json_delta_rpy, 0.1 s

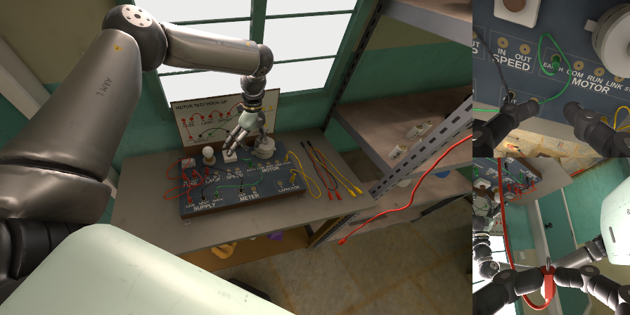R 418 -266 488, -21 86 -47, -98 -15 15, 8, tips 0 -16 129, 23 96 135, 0 10 131, -23 98 133. L 597 156 174, -16 -10 -98, 73 -68 -5, 22, tips 0 21 145, 23 -102 129, 0 -19 146, -23 -102 129. Base. Head 22 50. Camera 127 27 683, 59 24 -77, 38 -93 0

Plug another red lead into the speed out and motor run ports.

{"right": {"grip": 0.00}}
